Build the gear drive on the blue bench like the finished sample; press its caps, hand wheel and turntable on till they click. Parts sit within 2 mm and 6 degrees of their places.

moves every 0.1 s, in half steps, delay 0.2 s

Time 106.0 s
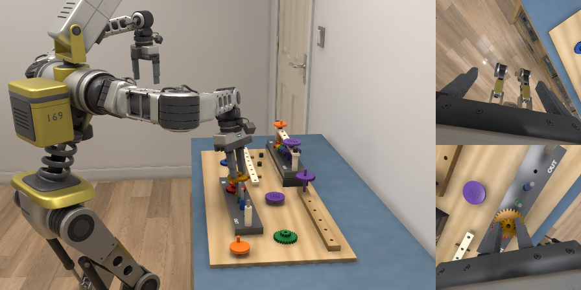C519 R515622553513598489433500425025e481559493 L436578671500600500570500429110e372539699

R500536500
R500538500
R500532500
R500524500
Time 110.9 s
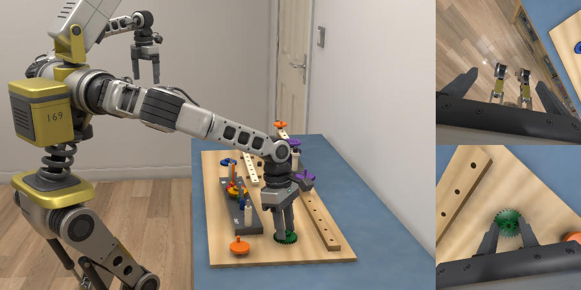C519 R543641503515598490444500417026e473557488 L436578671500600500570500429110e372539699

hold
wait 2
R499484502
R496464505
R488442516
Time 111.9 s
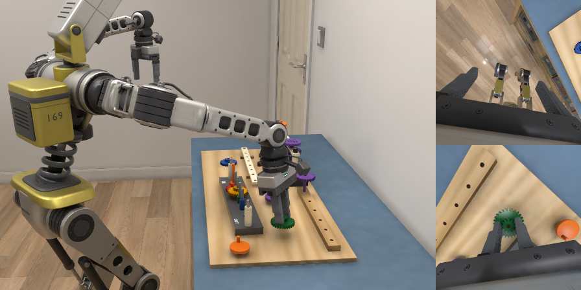C519 R539628508515598490443500418025e467554485 L436578671500600500570500429110e372539699

R444460586
R441470589502502501500
R440476587502502501500
R445486581502504501500e524514511
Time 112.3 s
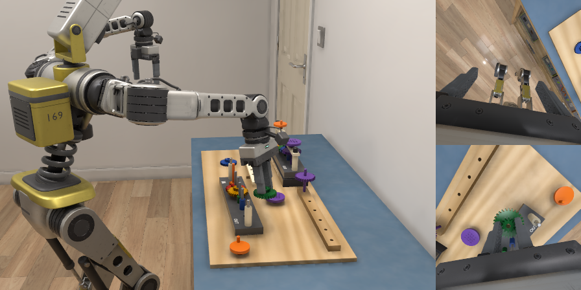C519 R528618525515598489442500419025e466552485 L436578671500600500570500429110e372539700

R453498570
R472512546500502500500
R484520523
R493516509
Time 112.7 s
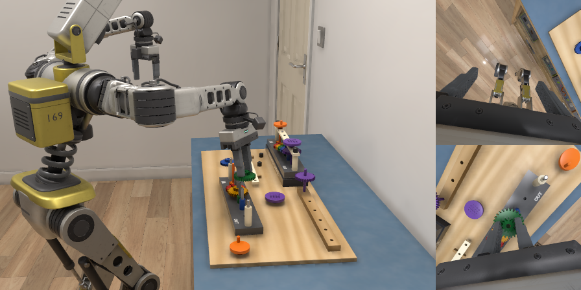C519 R517615542515598490440501420025e471554487 L436578671500600500570500429110e372539699

hold
hold
hold
R503506500
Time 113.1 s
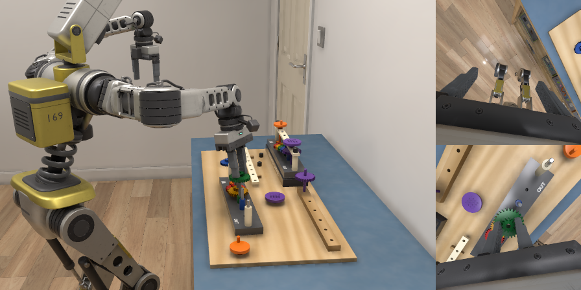C519 R516618543515598489440501420025e472555488 L436578671500600500570500429110e372539699

R503510500
R501514498
R500514500
R500512500
R500512500
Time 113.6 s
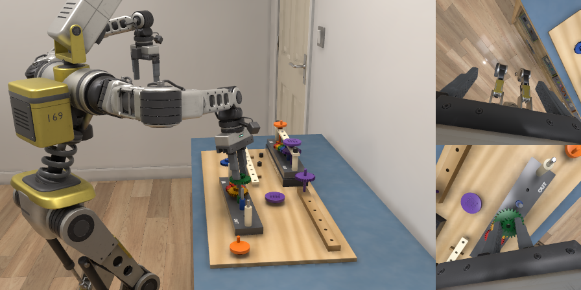C519 R516620543515598489440501420025e472555488 L436578671500600500570500429110e372539699

R500508500
hold
hold
R500512500
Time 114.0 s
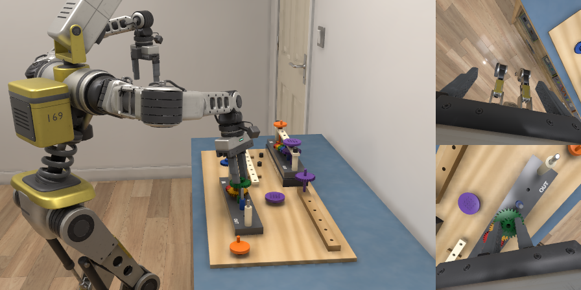C519 R516622543515598489440501420025e472555488 L436578671500600500570500429110e372539699

R500526500
R500534500
R498532499
R497524500
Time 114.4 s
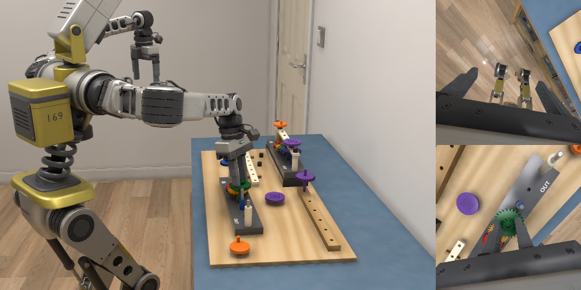C519 R516626543515598489440500420025e473555489 L436578671500600500570500429110e372539699

R500516500
hold
hold
hold
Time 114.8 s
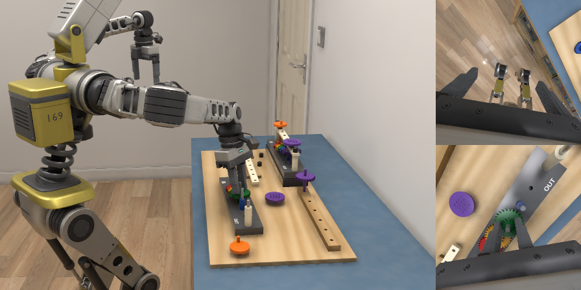C519 R516631543515598489440501420025e474555489 L436578671500600500570500429110e372539699

R500500500500500500512
hold
hold
hold
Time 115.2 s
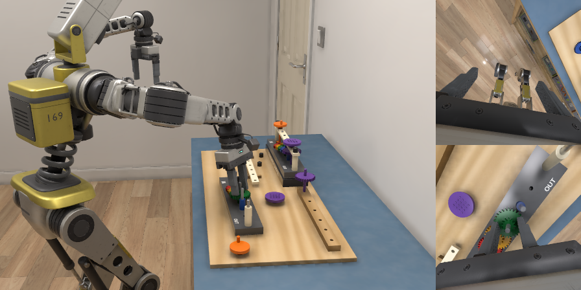C519 R516631543515598489440501420037e474555489 L436578671500600500570500429110e372539699

R500492500
R500476500
R499456507
R498438522
R497438546
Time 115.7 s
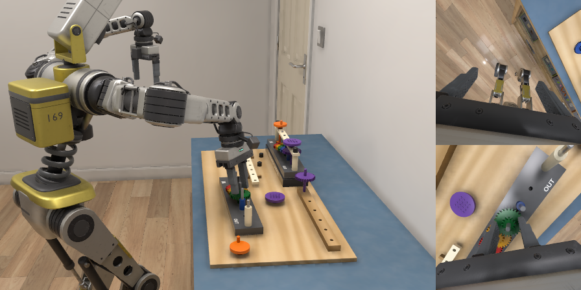C519 R516627543515598489440501420037e473554489 L436578671500600500570500429110e372539699

R495450572500498500500
R493470594
R493490604500498500500
R495504605500498500500
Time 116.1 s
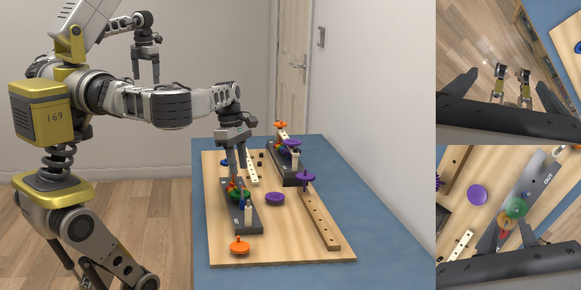C519 R515615555515598490441501420037e483560495 L436578671500600500570500429110e372539699

R493508604500498500500
R492510605500498500500e565538599
R492510605e554532603
R495510605500496500500
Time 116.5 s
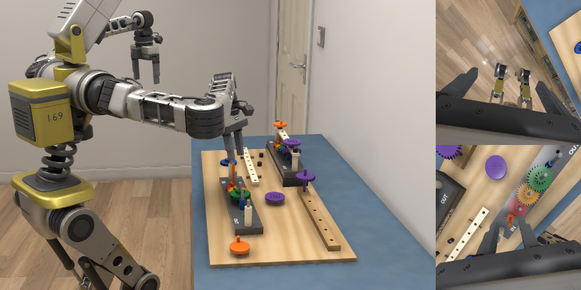C519 R514616577515598490442500419037e500570514 L436578671500600500570500429110e372539699

R492512605
R492512605502498501500e526516604
R492510605502498501500e519502603
R493512604e511500600
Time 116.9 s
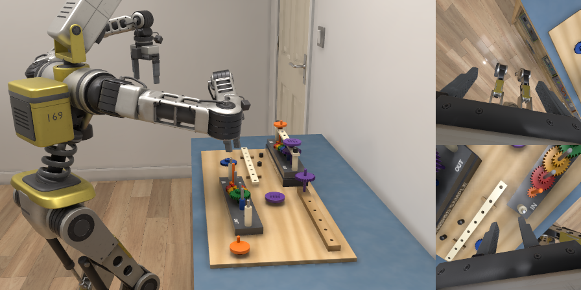C519 R513618600515598489443500418037e508576537 L436578671500600500570500429110e372539700

R492520602500498500500e505494595
R493530591e498496587
R495538575501498498500
R498540552503498500500
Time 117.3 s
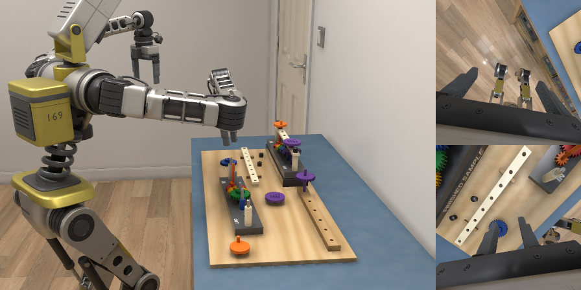C519 R511622622514598489444499417037e509575558 L436578671500600500570500429110e372539700

R498534526
R499522507
R502510501
hold
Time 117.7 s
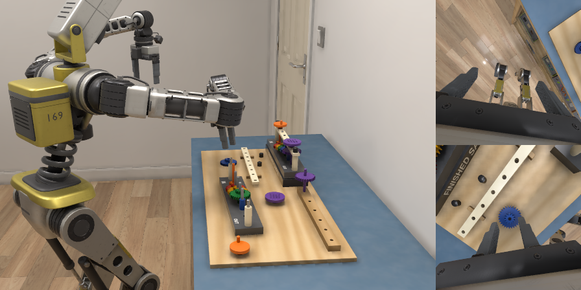C519 R511629631514598490445500417037e508578564 L436578671500600500570500429110e372539699

R500500500
hold
R498506499500494500500
R498514499500486500500
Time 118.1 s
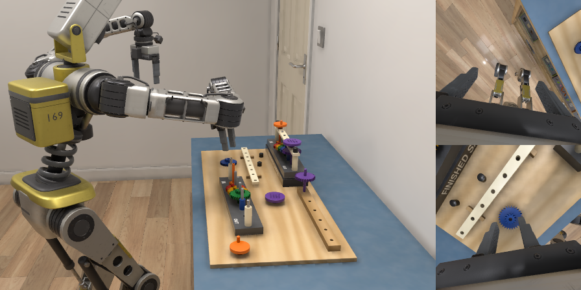C519 R511630631515598491445500417037e508578564 L436578671500600500570500429110e372539700

R498522499500480500500
R498530499500480500500
R498536499500484500500
R498536499
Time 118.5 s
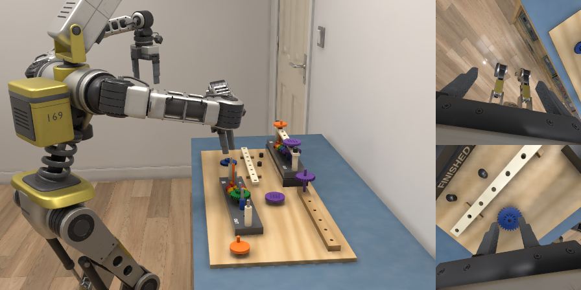C519 R510634631516598492455500411037e508580563 L436578671500600500570500429110e372539700

R500530500
R500522500
R500512500
hold
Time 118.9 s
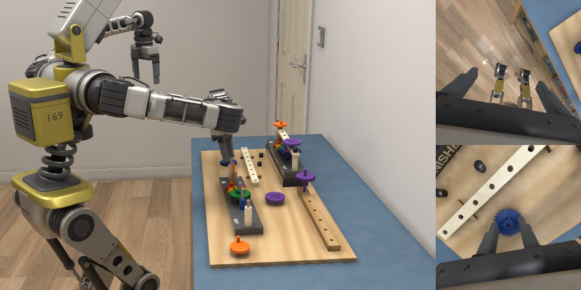C519 R510641631516598493458500409037e507582563 L436578671500600500570500429110e372539700

hold
R500500500500500500463
hold
hold
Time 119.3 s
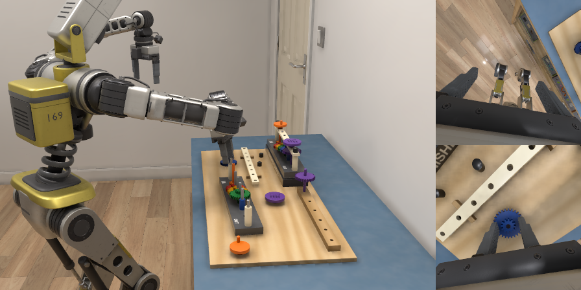C519 R510642631516598493458500409026e507583563 L436578671500600500570500429110e372539700

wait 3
R500484500
R501466498
R502442491
R500424480
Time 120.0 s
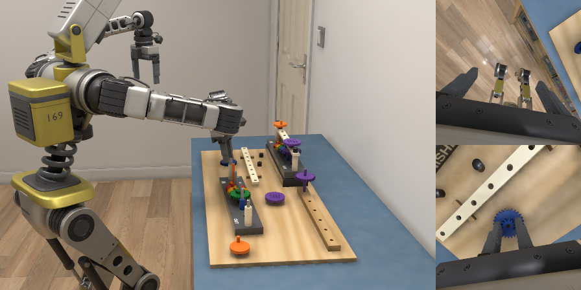C519 R510641631516598493458500409025e507582563 L436578671500600500570500429110e372539700

R503418460500502500500
R505424438500506500500
R507442419500508500500
R508460405497508500500
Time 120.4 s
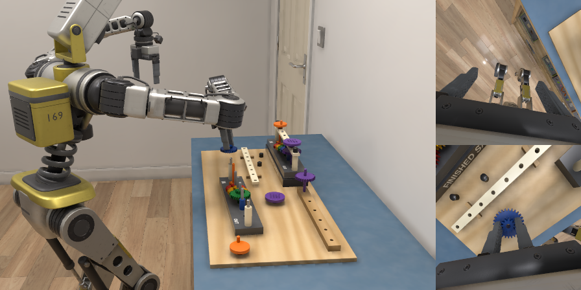C519 R511624624516598493457501409025e509575555 L436578671500600500570500429110e372539700

R508478398497508500500
R508488395499508502500
R506492394499508502500
R508492395500508500500
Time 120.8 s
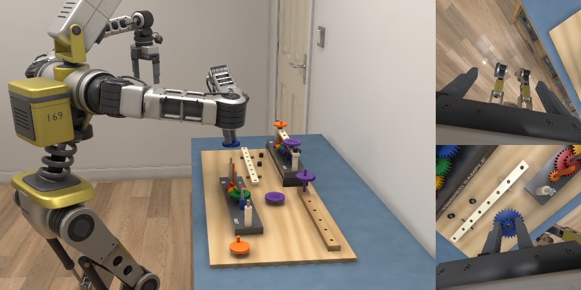C519 R512616604516598492452501412025e508571534 L436578671500600500570500429110e372539700

R508494395500508500500
R509494393499508502500
R509492393499508502500
R508492395498508499500
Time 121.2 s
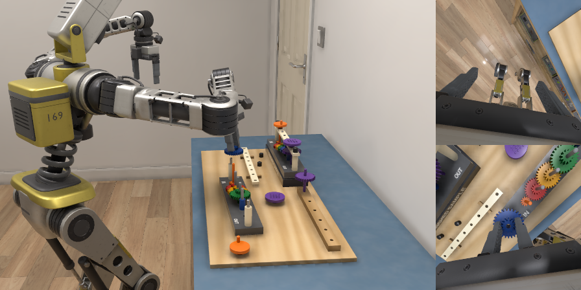C519 R514615581515598491447501415025e498567512 L436578671500600500570500429110e372539700

R508494395500508500500
R508494395500508500500e421478426
R509496393500508500500
R507500396500508500500
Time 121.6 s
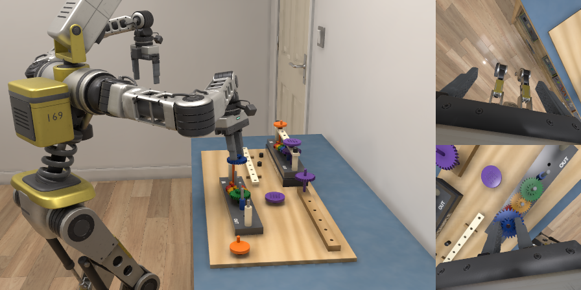C519 R515613562515598490443500418025e487563498 L436578671500600500570500429110e372539700

R507512406497508500500
R508520425498506499500
R506524454
R502524478500502500500
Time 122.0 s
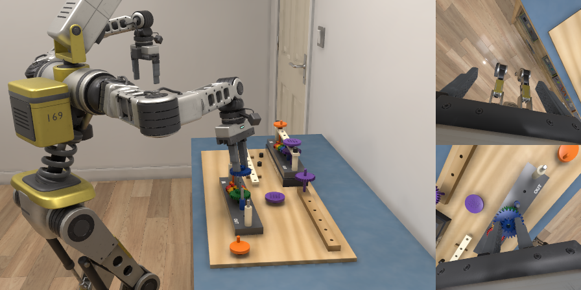C519 R517614540514598489438500421025e469559486 L436578671500600500570500429110e372539700

R501516493
hold
hold
hold
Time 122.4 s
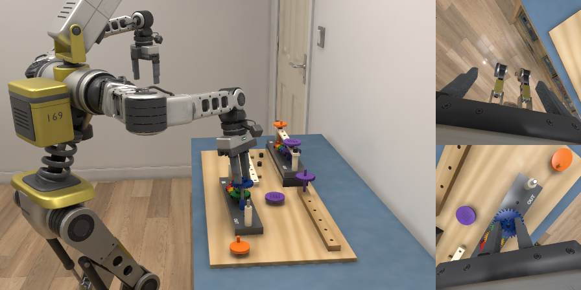C519 R517618533514598489437500422025e464557484 L436578671500600500570500429110e372539700

R500504500
R500510500
R500514500
R500512500
R500512500
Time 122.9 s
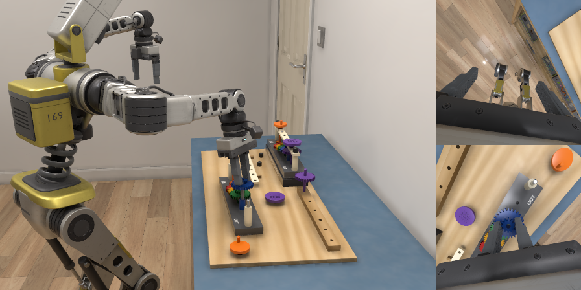C519 R517620533514598489437500423025e465557484 L436578671500600500570500429110e372539699

R500512500
R500508500
hold
hold
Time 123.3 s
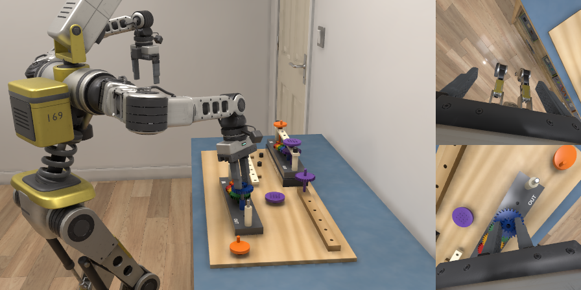C519 R517622533514598489437500423025e465557484 L436578671500600500570500429110e372539699

R500510500
R500518500e501510498
R500522500e503510500
R502520501e504502501
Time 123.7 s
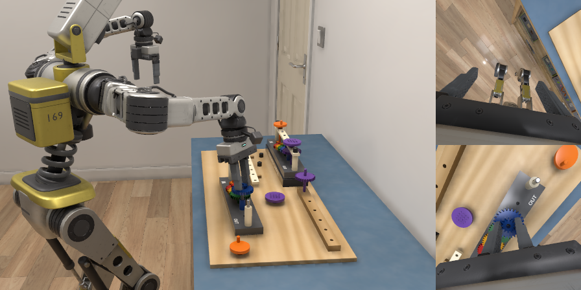C519 R517624533514598489437500423025e465557484 L436578671500600500570500429110e372539700

R499518502
R500512500
R500506500
hold
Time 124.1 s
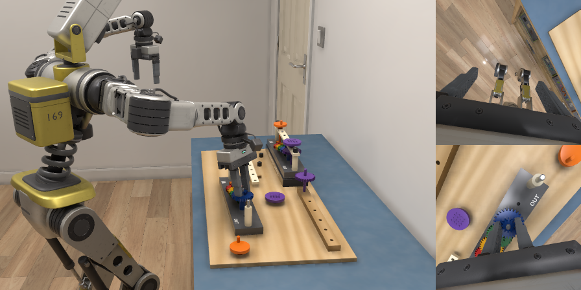C519 R517628533514598489437500423025e466558484 L436578671500600500570500429110e372539700

hold
hold
R500500500500500500512
hold
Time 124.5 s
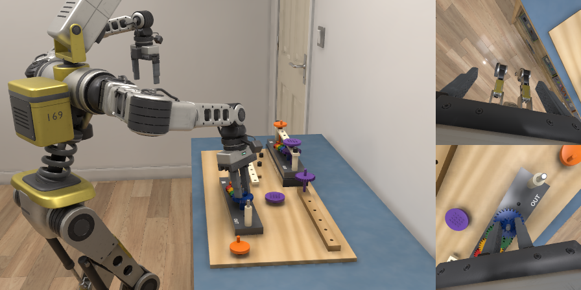C519 R517628533514598489437500423025e466558484 L436578671500600500570500429110e372539700

hold
hold
R500492500
R500478500
R500458500
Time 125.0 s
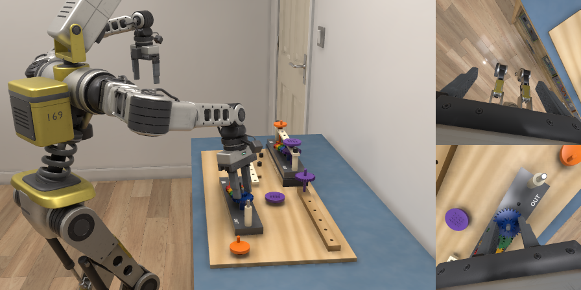C519 R517628533514598489437500423037e466558484 L436578671500600500570500429110e372539700

R503438502
R514424508500496500481
R529416518500492500500
R550428531500486500500
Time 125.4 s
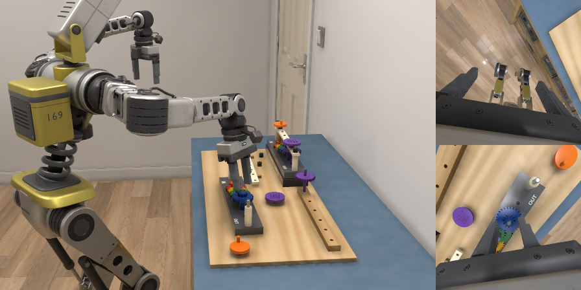C519 R518620533514598489437500423037e465557484 L436578671500600500570500429110e372539700

R567452544500482500500
R579476551500478500500
R585496553500476500500
R587508555500476500500
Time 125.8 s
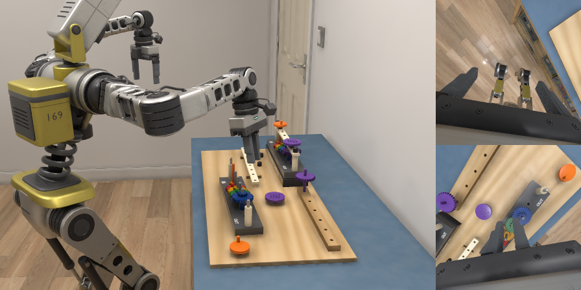C519 R529605541515598491446501416018e479560491 L436578671500600500570500429110e372539700

R586514556498478499500
R586518556498478499500
R585520553500476497500
R577526547501478498500
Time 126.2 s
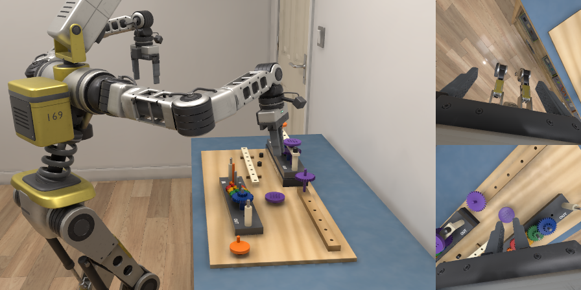C519 R548606553516599493461500408018e493565505 L436578671500600500570500429110e372539700

R565534540501482498500
R546536528500488497500
R525530514498494499500
R509520505498498499500
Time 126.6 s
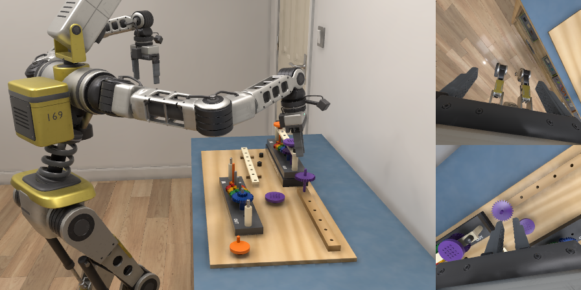C519 R563612562516599496475500403018e501569517 L436578671500600500570500429110e372539700

hold
hold
R501500498
hold
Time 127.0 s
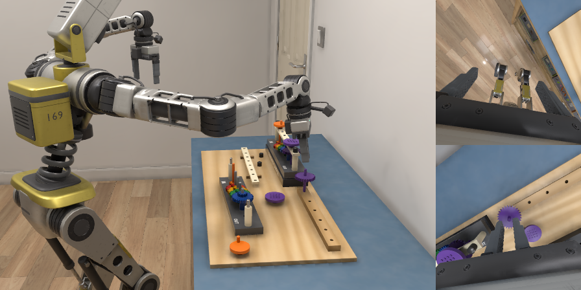C519 R565616563517598496477500403018e502569518 L436578671500600500570500429110e372539700

R501508498
R501524498
R501538498
R500546500
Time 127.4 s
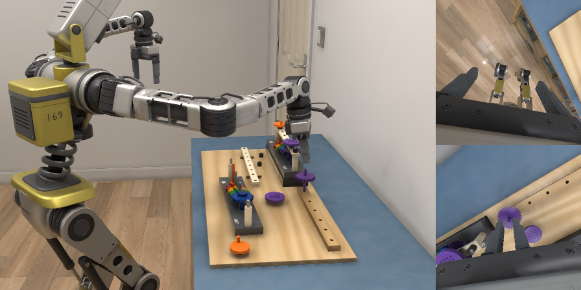C519 R565618563517598496477500403018e502570518 L436578671500600500570500429110e372539700

R500542500
R500530500
R500516500
hold
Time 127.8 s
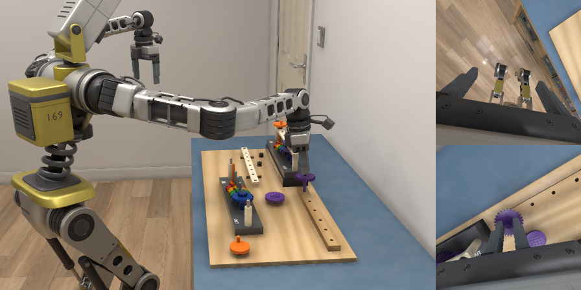C519 R565626563517598496477500403018e501572518 L436578671500600500570500429110e372539700

hold
R500500500500500500482
hold
hold
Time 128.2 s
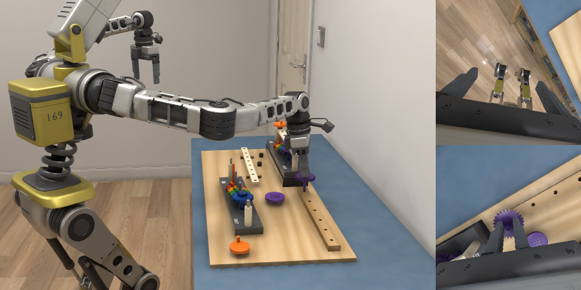C519 R565627563517598496477500403013e501572518 L436578671500600500570500429110e372539700

hold
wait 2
R500482500
R498462499
R494436495
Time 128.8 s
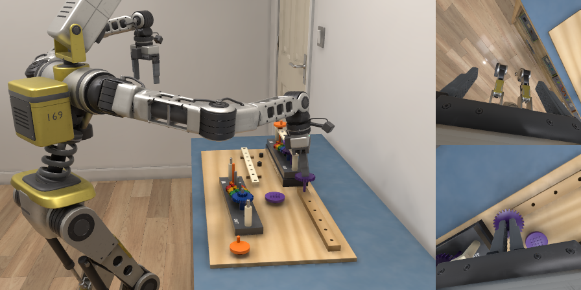C519 R565626563517598496477500403006e501572518 L436578671500600500570500429110e372539700

R486418489500498500500
R471410475500494500500
R453414459500490500500
R439430445500488500500
